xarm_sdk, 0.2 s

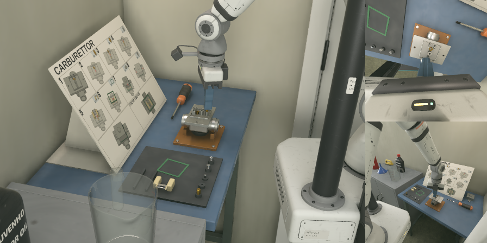R 258 388 100, 1 0 -100, 99 15 1, 0. Base. Camera -892 428 699, 87 2 -49, 3 -100 2
arm.set_servo_cartesian([257.5, 388.1, 99.9, 179.3, -0.2, 98.8])
arm.set_gripper_position(0)
base.move(0.0, 0.0, 0.0)

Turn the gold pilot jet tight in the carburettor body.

arm.set_servo_cartesian([257.2, 389.0, 96.2, 179.7, -0.1, 98.5])
